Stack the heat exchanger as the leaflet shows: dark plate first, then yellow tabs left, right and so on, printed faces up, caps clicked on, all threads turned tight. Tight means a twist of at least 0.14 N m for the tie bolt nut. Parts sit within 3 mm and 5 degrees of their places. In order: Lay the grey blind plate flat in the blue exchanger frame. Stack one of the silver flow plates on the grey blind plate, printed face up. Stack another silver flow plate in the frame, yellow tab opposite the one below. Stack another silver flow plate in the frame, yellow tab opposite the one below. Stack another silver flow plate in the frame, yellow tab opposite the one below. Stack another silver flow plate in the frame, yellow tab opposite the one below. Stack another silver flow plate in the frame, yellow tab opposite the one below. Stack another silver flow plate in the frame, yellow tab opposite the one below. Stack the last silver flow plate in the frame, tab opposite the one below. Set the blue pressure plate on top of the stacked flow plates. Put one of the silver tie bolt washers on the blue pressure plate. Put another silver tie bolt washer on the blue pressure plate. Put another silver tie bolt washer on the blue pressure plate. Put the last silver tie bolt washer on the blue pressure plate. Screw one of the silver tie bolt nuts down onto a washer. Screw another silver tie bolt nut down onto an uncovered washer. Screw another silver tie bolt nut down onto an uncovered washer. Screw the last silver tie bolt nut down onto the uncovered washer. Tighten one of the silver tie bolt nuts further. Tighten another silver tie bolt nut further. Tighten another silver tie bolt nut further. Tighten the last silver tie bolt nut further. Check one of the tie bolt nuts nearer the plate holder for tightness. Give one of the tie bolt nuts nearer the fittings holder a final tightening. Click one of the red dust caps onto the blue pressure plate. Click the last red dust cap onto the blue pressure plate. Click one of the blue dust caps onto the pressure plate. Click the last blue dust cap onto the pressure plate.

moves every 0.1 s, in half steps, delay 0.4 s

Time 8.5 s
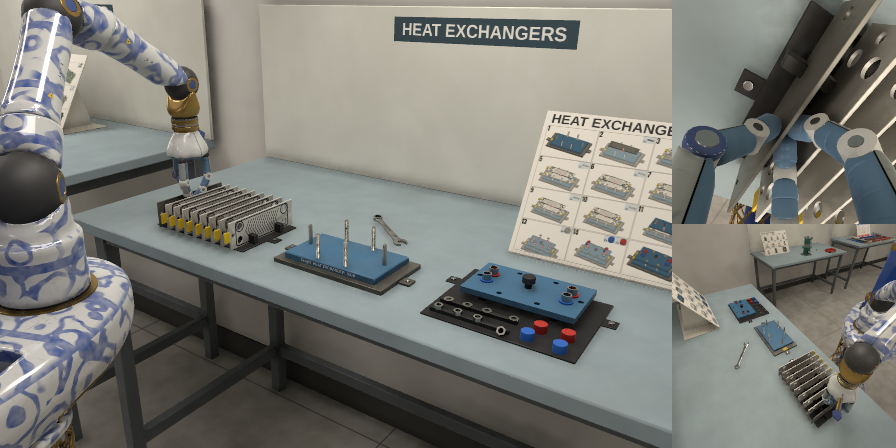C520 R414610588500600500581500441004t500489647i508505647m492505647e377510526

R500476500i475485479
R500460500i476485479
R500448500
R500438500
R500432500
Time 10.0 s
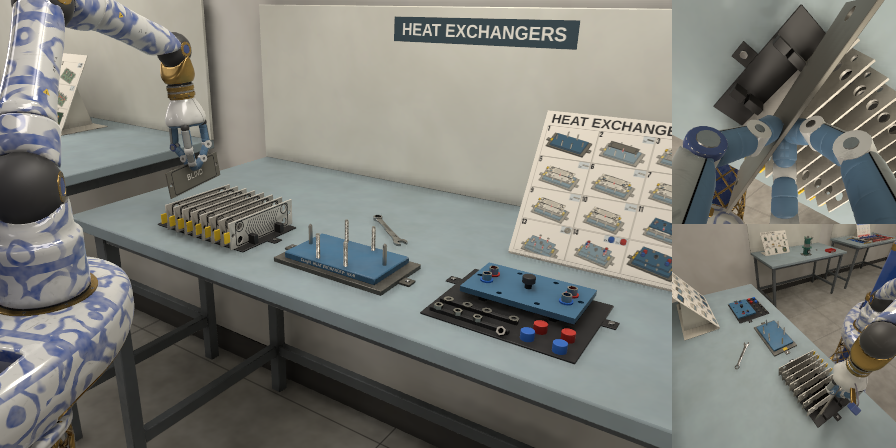C520 R417592587509600497592491462000t500491646i505504646m494504646e376505520

R537506467514422471500
R533508470513434477500
R531508476513448484500
R527506481511460489500
R519506486507474492500
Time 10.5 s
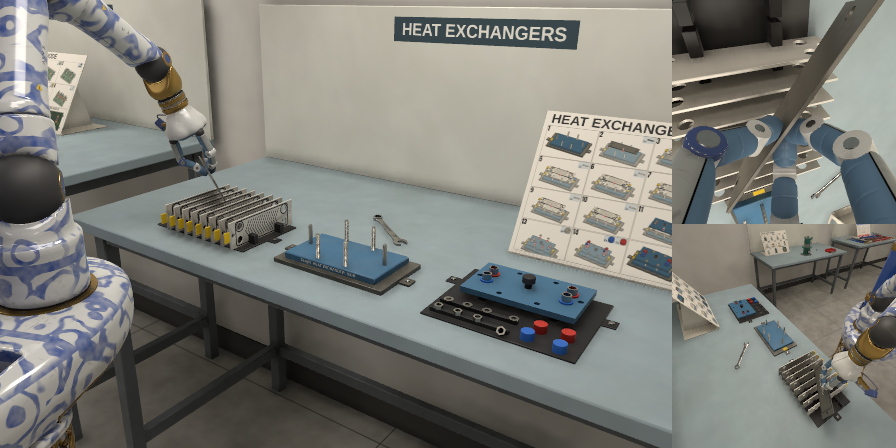C520 R427594582536591518583460539000t500491646i505504646m494504646e375496507

R510510491504484495500
R504512495503492497500
hold
hold
hold
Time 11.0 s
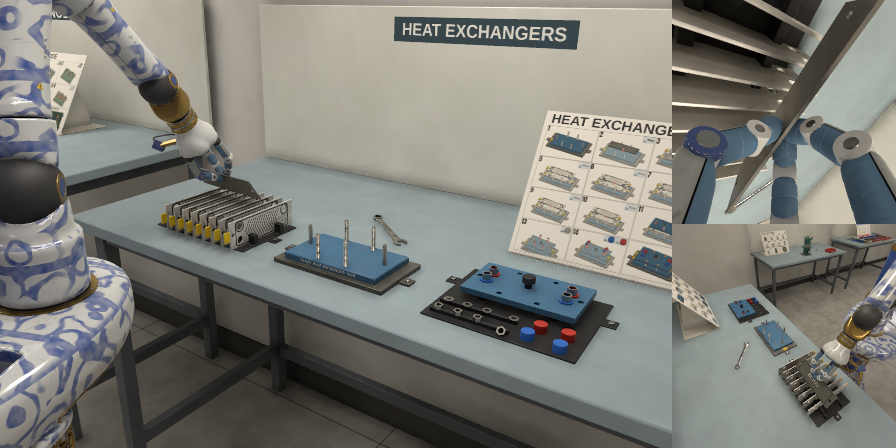C520 R434596576535583544551444565000t500491646i505504646m494504646e383490496

Rt500517490i481488485m520488485
Rt500506497i493496496m507496496
Rt500499500i501500500m499500500
Rt500499500i501500500m499500500
Rt500499499i501500499m499500499
Rt500499499i501501499m498501499
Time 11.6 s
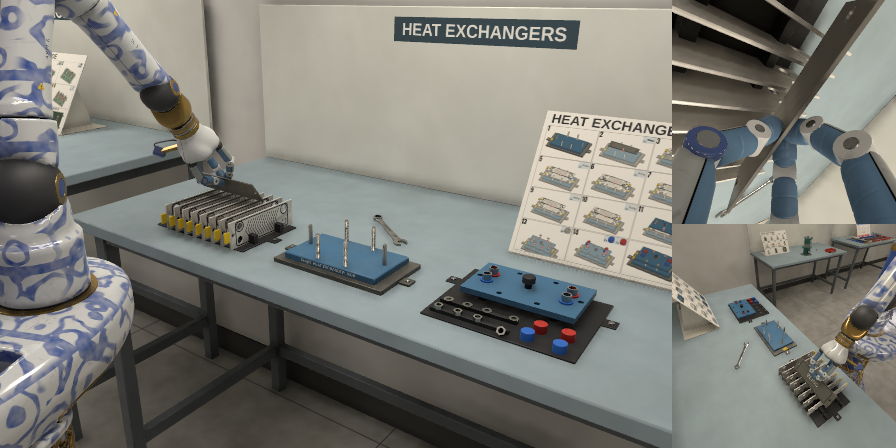C520 R435597576534582546548442566000t500491646i505504646m494504646e384490496

Rt500495500i506503500m495503500
Rt500491500i508504500m492504500
Rt500493500i508503501m493503501
hold
R500502500
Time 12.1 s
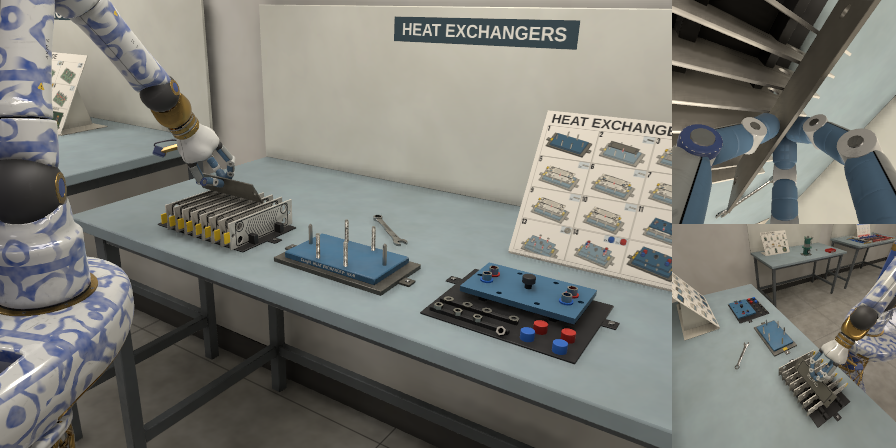C520 R435597576534582546548442566005t500487646i507505646m492505646e384490496

R498510495t500501500
R493520491
R490524487
R491524486
R491522486
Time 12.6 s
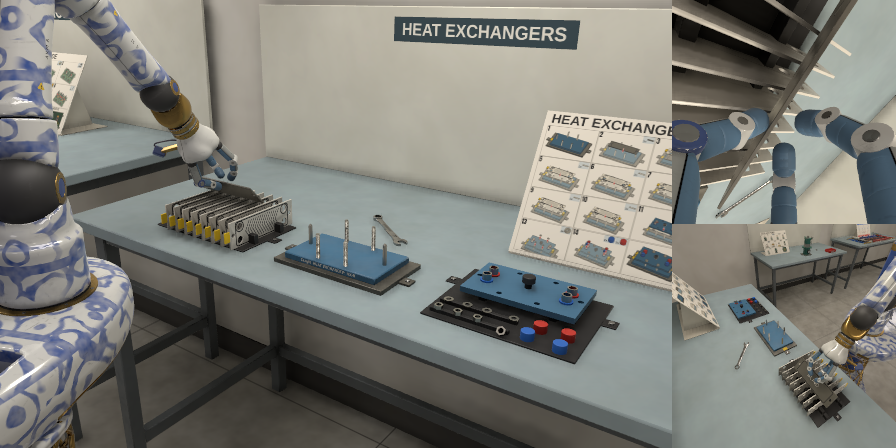C520 R435597576534582546548442566022t500479646i516509646m484509646e384490496

R489522485
R493512491
hold
R501500498
Rt500501500
